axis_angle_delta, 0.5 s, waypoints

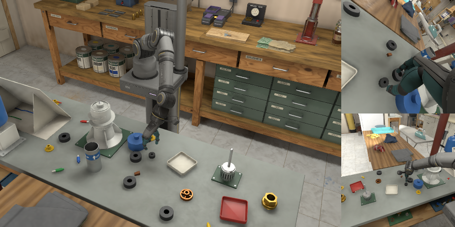R 510 286 76, -8 4 -100, 88 -46 -9, 27, tips 13 12 104, 13 67 105, 5 36 62. Base. Camera 1407 796 1014, -73 -34 -60, -44 90 2

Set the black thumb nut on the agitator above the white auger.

position: 0.0 0.0 0.0; rotation: 0.18 -0.22 -0.96 0.1; gripper: 8.0; thumb: -0.1 -2.2 -0.1; index: 0.7 2.2 -0.1; middle: 0.0 5.0 4.4
